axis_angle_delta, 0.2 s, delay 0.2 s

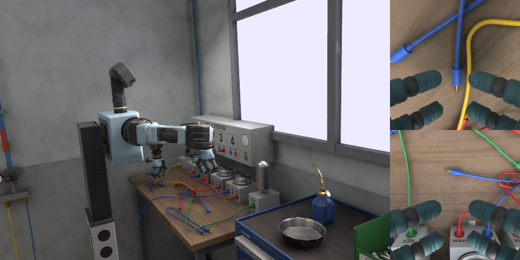R 399 -201 200, -1 0 -100, 0 100 0, 23, tips 18 -20 109, 19 20 109, -19 20 109, -19 -20 109. L 316 313 56, -1 -1 -100, 76 65 -1, 23, tips 19 19 109, 19 -20 109, -19 -20 109, -19 20 109. Base. Camera -250 -1458 674, 42 89 -17, 89 -44 -7

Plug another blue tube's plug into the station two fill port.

right position: 0.0 0.0 0.0; gripper: 2.3; thumb: 0.0 0.0 0.0; index: 0.0 0.1 0.0; middle: 0.0 0.0 0.0; ring: 0.0 0.0 0.0
left position: -0.4 0.4 -2.7; rotation: 0.93 0.37 0.03 0.9; gripper: 2.3; thumb: 0.0 0.0 0.0; index: 0.0 0.0 0.0; middle: 0.0 0.0 0.0; ring: 0.0 0.0 0.0
base: 0.0 0.0 0.0
